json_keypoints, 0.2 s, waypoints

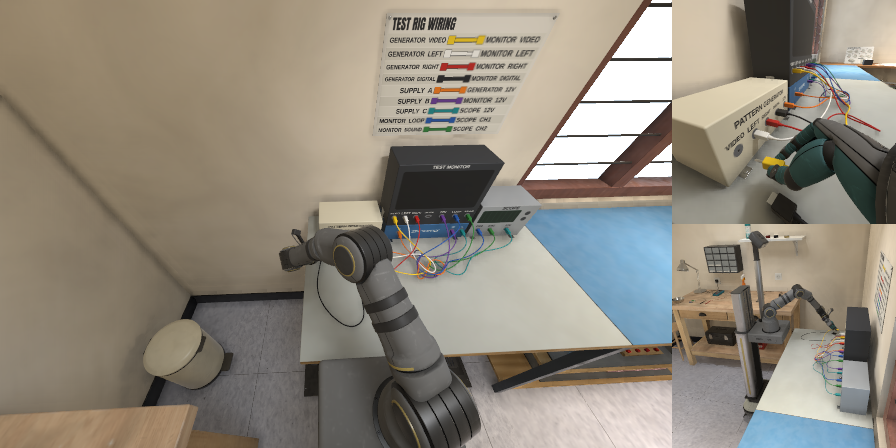R 565 162 57, 71 2 -71, 2 -100 0, 1, tips 14 29 104, 13 47 105, 6 38 53. Base. Head -3 45. Camera 21 155 718, 71 -4 -71, -5 -100 0
{"arm": {"points": [480.3, 160.2, 141.6, 564.9, 172.7, 56.7, 565.4, 151.3, 56.8], "thumb": [14.1, 28.6, 104.1], "index": [13.4, 47.4, 105.4], "middle": [5.5, 37.8, 52.6]}, "base": [0.0, 0.0, 0.000], "head": [-0.053, 0.784]}

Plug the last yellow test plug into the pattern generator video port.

{"arm": {"points": [501.9, 161.9, 136.0, 587.0, 168.9, 51.2, 586.4, 148.9, 51.3], "thumb": [15.6, 41.7, 99.6], "index": [15.9, 34.3, 99.9], "middle": [5.5, 37.9, 52.5]}, "base": [0.2, 0.0, 0.000], "head": [-0.055, 0.784]}
